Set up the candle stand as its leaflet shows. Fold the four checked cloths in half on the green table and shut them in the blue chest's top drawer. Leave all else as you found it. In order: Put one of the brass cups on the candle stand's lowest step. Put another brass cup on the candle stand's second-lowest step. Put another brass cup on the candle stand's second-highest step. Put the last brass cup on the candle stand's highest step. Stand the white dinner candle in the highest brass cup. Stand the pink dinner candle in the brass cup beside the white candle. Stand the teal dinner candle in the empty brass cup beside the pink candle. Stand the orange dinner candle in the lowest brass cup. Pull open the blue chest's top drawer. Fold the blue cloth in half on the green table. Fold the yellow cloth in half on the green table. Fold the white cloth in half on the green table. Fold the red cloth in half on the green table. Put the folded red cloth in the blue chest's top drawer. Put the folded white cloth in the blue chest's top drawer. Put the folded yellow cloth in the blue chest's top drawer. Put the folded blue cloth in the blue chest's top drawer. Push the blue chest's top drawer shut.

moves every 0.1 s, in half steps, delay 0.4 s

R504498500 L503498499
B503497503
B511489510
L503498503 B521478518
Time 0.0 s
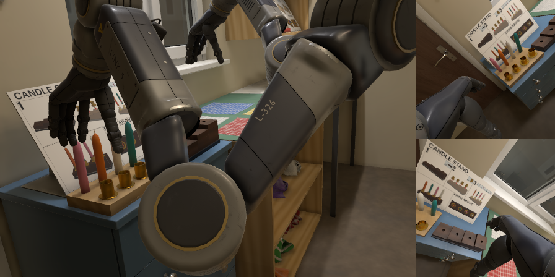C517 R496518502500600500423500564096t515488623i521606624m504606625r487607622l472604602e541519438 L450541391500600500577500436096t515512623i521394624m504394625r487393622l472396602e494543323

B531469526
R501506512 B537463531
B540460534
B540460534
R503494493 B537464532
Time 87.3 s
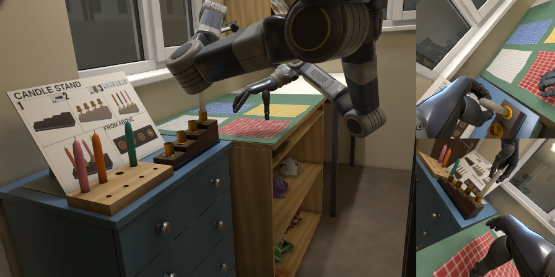C517 R534572554469595501405469502096t515488623i521606624m504606625r487607622l472604602e615572506 L491539536499600503559503419017t514471625i524438626m506441625r490457557l478459551e491518441

L501472498t500501500r500500503l500500502
L500450496l500500502
L494436489r500500502
L478448471l500500502e482472486
L458474451498500499500
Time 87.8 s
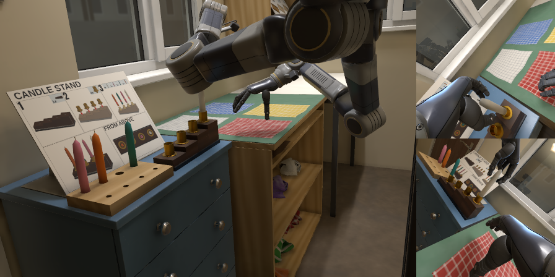C517 R534572554469595501405469502096t515488623i521606624m504606625r487607622l472604602e615572506 L491538536499600502559503419041t515482625i523425626m506425625r490458562l479460556e491517441

L448492440r500501501
L446500439498500499500l501500501
L446502439496500498500r500501501
L448504440
L449506438e474510449
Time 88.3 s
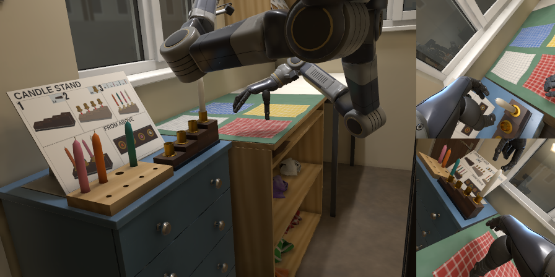C517 R534572554469595500405469502096t515488623i521606624m504606625r487607622l472604602e615572506 L486526530499600502559502419042t515482625i523424625m506425625r490458564l478461559e488511438

L452508435
L453510433
L457514433
L457516433497500501500
L457516433
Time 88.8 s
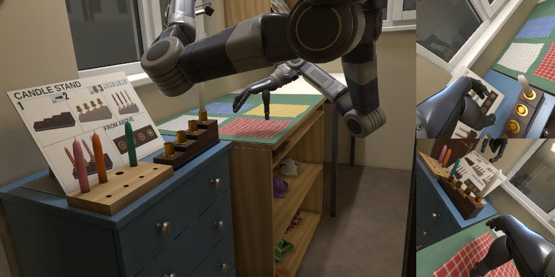C517 R534572554469595501405469501096t515488623i521606624m504606625r487607622l472604602e615572506 L471527514500600500559500419042t515482625i523424625m506425625r490460566l479461560e480515424

L457514433500500500500e493520442
L457514433e495518441
L457514433e499520447
L457514433e501518448
L459516434
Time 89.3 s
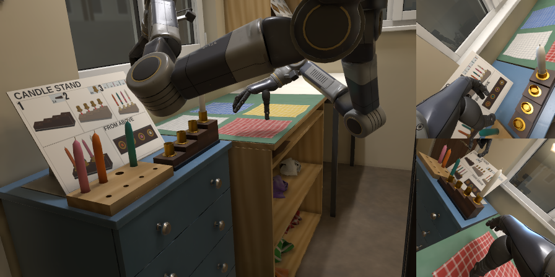C517 R534572554469595501405469502096t515488623i521606624m504606625r487607622l472604602e615572506 L458531496500600499559500419042t515482625i523424625m506425625r490460566l479461560e476522409

L457516433
L457514433
L456514435
L456514435
L457514433e509508460
